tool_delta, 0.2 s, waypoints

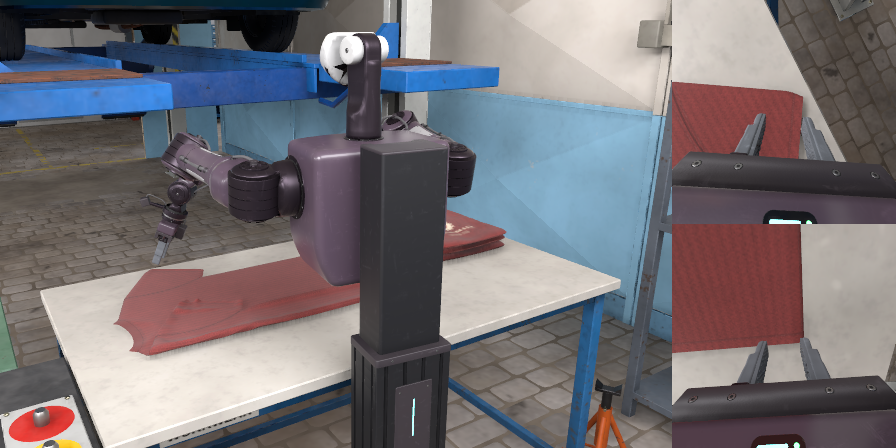R -27 625 1843, 0 100 0, -52 0 85, 39. L -507 625 1685, -39 92 0, 1 0 100, 44. Base. Camera 681, 0 30 95, 100 0 0

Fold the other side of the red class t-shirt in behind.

R500501510 L501500511 B500500500
